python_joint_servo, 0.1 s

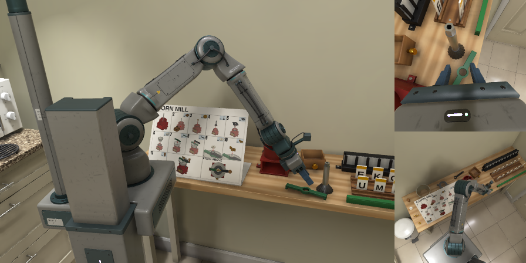R joints 44 56 -32 104 130 16 79, 262 -593 66, 9 -57 -82, -99 -15 0, 46. Torso joints 584. Base. Camera -849 -429 727, 90 19 -39, 18 -98 -6
arm.servo_j([0.771, 0.977, -0.567, 1.824, 2.262, 0.274, 1.371])
arm.gripper.move(0.046)
torso.move(0.584)
base.move(0.000, 0.000, 0.000)

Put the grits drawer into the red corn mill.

arm.servo_j([0.864, 0.892, -0.478, 1.813, 2.056, 0.290, 1.359])
